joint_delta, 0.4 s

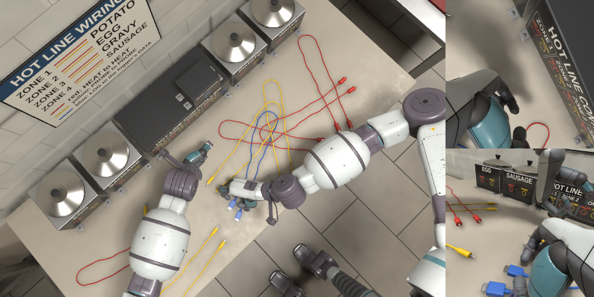R joints 74 52 -90 125 -163 47 -90, 545 -27 10, -3 40 -91, 98 19 6, 15, tips 24 34 134, 26 83 135, 8 54 93. L joints 93 30 -90 93 -101 55 -29, 736 -98 84, 8 -89 -45, -12 -46 88, 14, tips 24 -34 133, 26 -83 135, 8 -54 93. Torso joints 500. Base. Camera 539 7 1260, 13 -12 -98, -73 -68 -2

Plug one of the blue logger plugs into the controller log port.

R478489508483487495497492t500505500i501493500m500500500 L499499500497502499497499t500500500i499500500m500500500 B500500500
